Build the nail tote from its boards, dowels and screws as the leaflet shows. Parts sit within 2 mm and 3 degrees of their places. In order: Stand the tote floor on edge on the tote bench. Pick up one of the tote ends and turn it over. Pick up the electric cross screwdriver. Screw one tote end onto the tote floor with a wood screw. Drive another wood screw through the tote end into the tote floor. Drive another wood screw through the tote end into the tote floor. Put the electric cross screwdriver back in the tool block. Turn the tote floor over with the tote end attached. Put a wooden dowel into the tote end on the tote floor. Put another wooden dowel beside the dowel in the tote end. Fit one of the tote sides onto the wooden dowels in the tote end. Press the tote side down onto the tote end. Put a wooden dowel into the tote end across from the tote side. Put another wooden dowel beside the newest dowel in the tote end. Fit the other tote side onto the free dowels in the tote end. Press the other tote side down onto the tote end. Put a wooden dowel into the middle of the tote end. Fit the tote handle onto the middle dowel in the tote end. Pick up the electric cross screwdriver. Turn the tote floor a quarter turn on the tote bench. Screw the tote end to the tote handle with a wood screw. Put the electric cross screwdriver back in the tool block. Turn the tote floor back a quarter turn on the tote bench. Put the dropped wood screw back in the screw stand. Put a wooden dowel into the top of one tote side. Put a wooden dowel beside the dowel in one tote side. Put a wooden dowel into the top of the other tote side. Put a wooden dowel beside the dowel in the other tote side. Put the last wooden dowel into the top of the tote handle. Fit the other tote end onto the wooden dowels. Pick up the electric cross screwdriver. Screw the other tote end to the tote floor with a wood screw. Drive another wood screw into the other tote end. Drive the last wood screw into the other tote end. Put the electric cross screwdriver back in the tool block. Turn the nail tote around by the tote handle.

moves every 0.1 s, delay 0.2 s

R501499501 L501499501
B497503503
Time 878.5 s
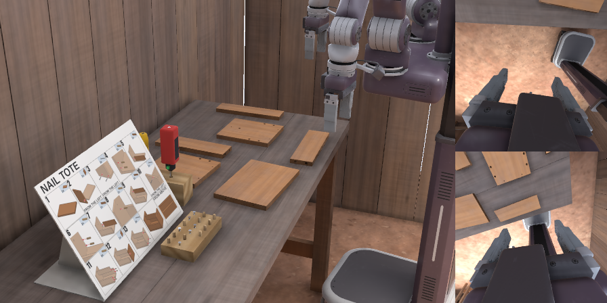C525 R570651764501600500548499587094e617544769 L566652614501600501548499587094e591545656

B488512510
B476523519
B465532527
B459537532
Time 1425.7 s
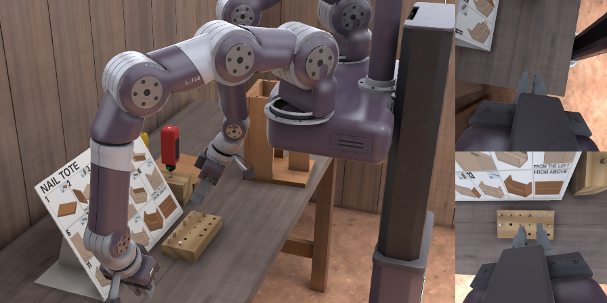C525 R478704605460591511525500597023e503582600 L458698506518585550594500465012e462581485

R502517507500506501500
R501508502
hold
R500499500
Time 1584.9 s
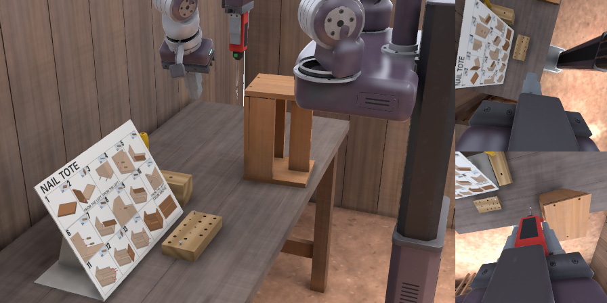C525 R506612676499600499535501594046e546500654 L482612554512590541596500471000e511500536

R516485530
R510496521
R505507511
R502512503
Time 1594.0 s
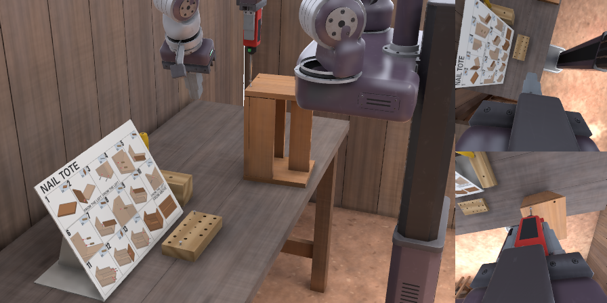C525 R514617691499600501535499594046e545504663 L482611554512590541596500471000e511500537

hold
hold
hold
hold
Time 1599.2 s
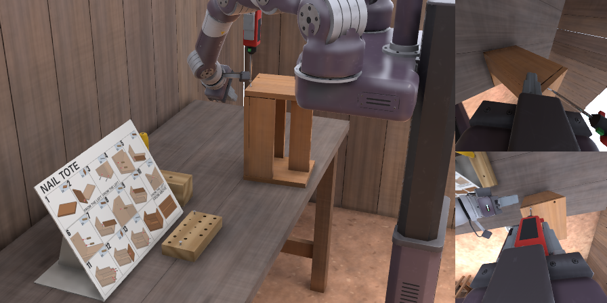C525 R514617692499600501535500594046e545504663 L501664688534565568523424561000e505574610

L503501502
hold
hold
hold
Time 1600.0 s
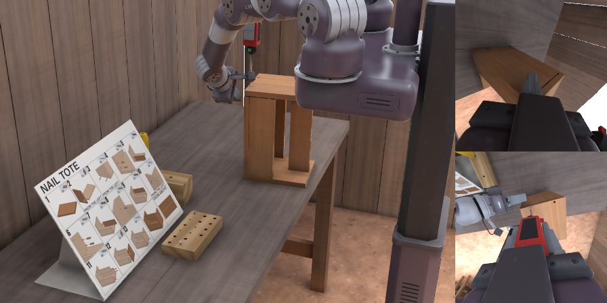C525 R514617692499600501535500594046e545504663 L503665691533564570518423562000e507576611

hold
hold
hold
hold
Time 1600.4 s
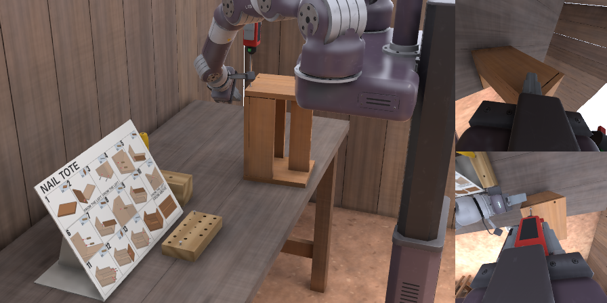C525 R514617692499600501535500594046e545504663 L503665691533564570518423562000e506576611

hold
hold
hold
hold
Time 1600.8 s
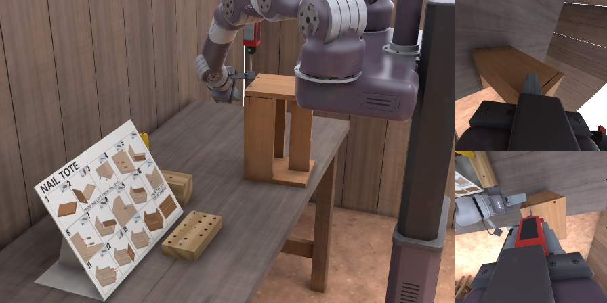C525 R514617692499600501535499594046e545504663 L503665691533564570518423561000e506576611

hold
hold
L503501499
L506501497
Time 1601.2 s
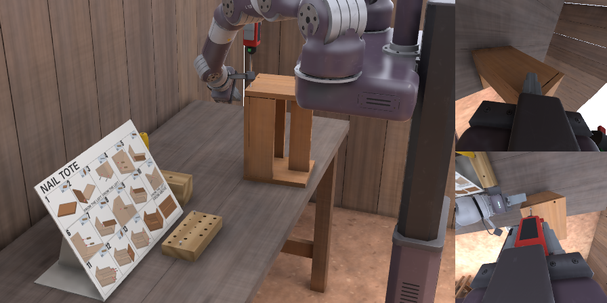C525 R514617692499600501535500594046e545504663 L503665691533564570518423562000e506576611

L508502495
L508503495
L507502496
L506501497
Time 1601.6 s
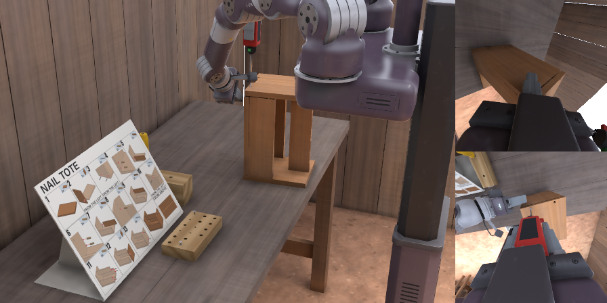C525 R514617692499600501535500594046e545504663 L505666690533564570518423562000e508575611

L505500498
L505500498
L505500498
hold
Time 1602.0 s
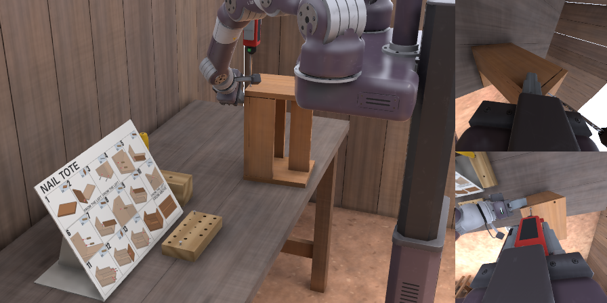C525 R513617692500600501535499594046e545504663 L507666689532564570518423561000e508574612

hold
hold
hold
hold
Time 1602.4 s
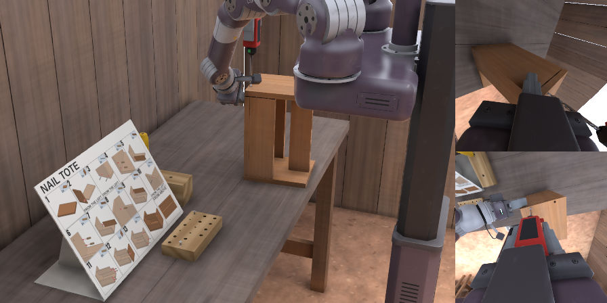C525 R513618692500600500535500594046e545505663 L507666689532564570518423561000e508573612

hold
L506501497
hold
L507501497
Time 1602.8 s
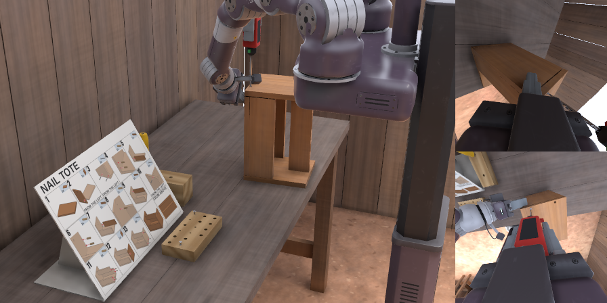C525 R513618692500600500535500594046e545505663 L507666689532564570518423561000e509573612

hold
hold
hold
hold
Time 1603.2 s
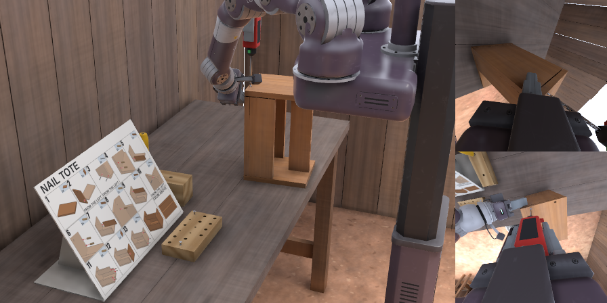C525 R513618692500600500535500594046e545505663 L507666689532564570518423561000e509573612

hold
R502505499
R502506499
R502508499
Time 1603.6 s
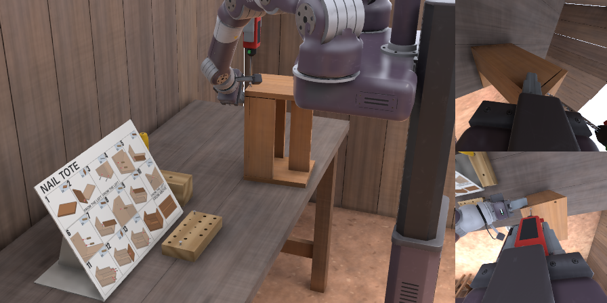C525 R513619692500600500535500594046e545505663 L507666689531564570518423562000e509573612

R502508499
R502509499
hold
hold
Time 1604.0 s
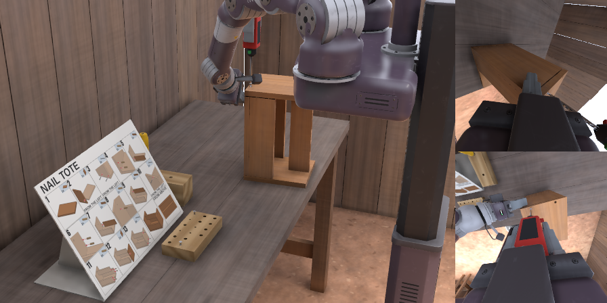C525 R513619691500600500535500594046e544505664 L507666689531564571518423561000e509573612

R502509499
hold
hold
R503509499
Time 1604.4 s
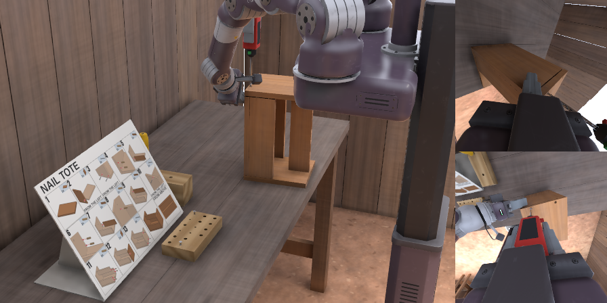C525 R513619692500600500535500594046e544505664 L507666689531564570518423561000e509573612

hold
hold
R502509499
hold
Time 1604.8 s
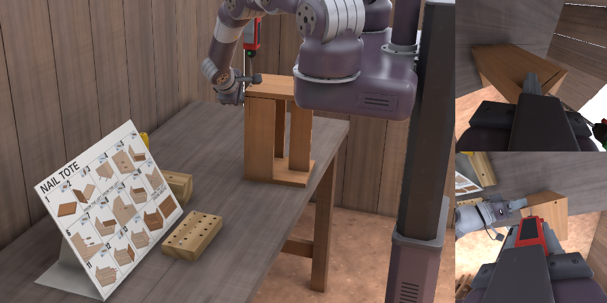C525 R514620691500600500534500594046e544505664 L507666689531564570518423561000e509573612

hold
hold
R502508500
R502509499
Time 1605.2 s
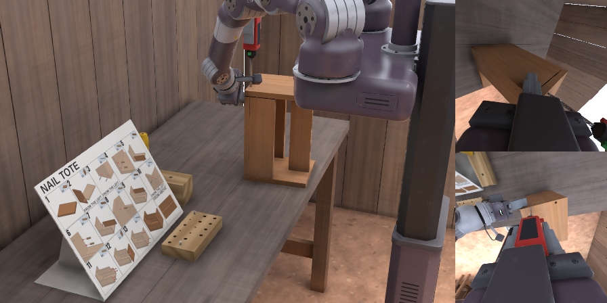C525 R513620691500600500534500594046e544506664 L507666689531564570518423561000e509573612

hold
hold
hold
R503508500
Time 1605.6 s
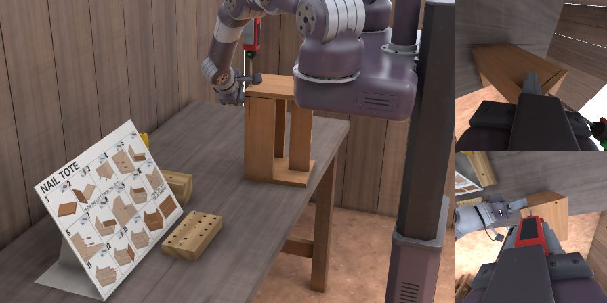C525 R513620691500600500534500594046e544506664 L507666689531564571518423561000e509573612

R503508500
R502509499
hold
hold
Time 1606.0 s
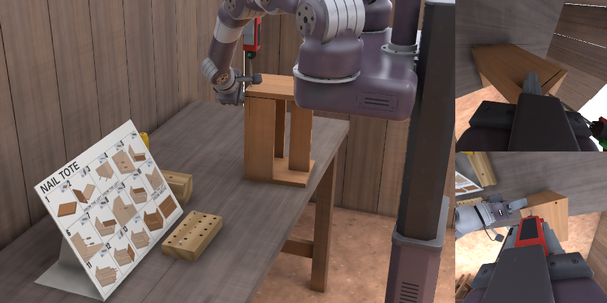C525 R513621692500600500534500594046e544506664 L507666689531564570518423561000e509573612

hold
hold
R503509499
hold
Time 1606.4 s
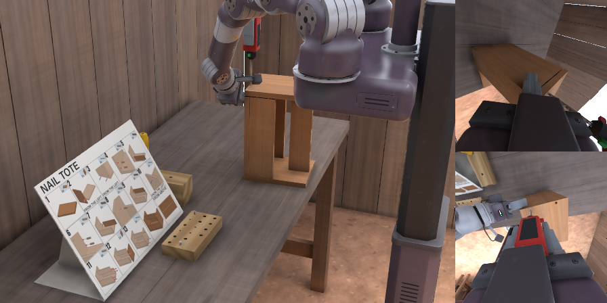C525 R513621691500600500534500594046e543506664 L507666689531564570518423561000e509573612

hold
hold
R502508500
R502509500
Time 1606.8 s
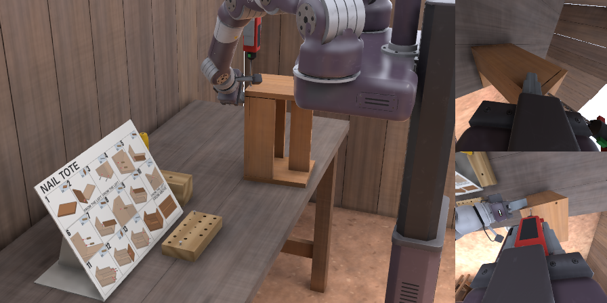C525 R514621691500600500534500594046e544506665 L507666689531564570518423561000e509573612

hold
hold
hold
hold
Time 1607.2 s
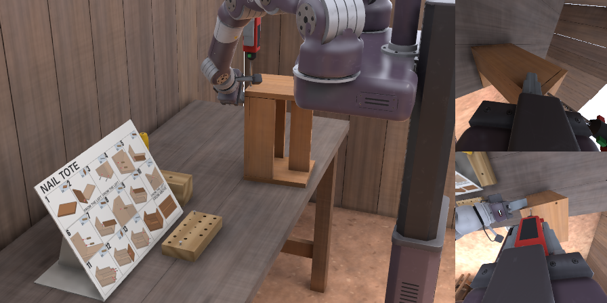C525 R513622692500600500534500594046e543507665 L507666689531564571518423561000e509573612

hold
hold
hold
hold
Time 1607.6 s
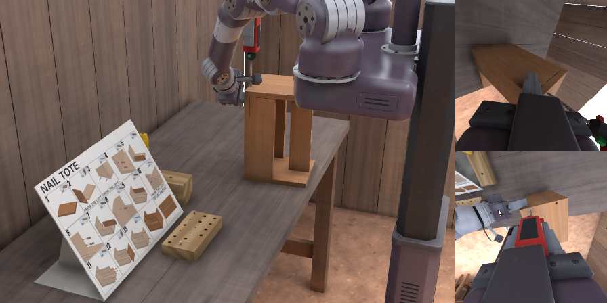C525 R513622692500600500534500594046e543507665 L507666689531564570518423561000e509573612

R502509499
hold
hold
L507501498
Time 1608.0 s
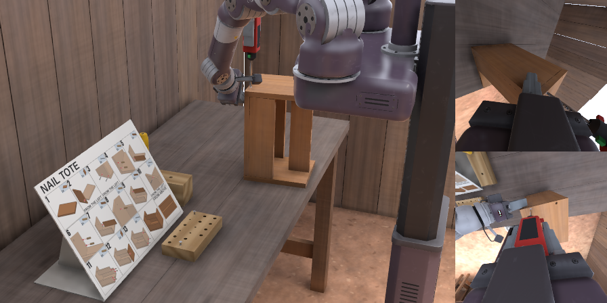C525 R513622692500600500534500594046e543507665 L507666689531564571518423561000e509573612

hold
hold
hold
hold
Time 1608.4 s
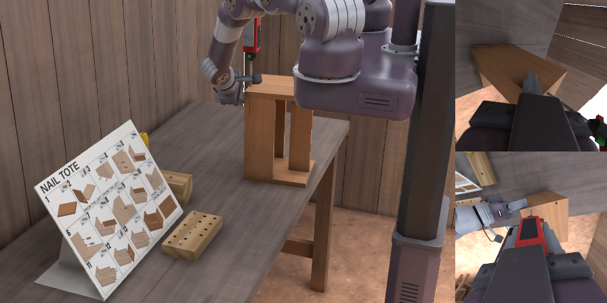C525 R513622692500600500533500594046e543507665 L507666689531564570518423561000e509573612

hold
R503509499
hold
hold
hold
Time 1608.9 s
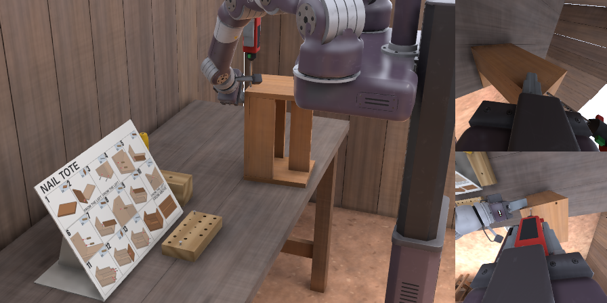C525 R513622691500600500533500594046e543507665 L507666689531564571518423561000e509573612

hold
hold
hold
L504501499
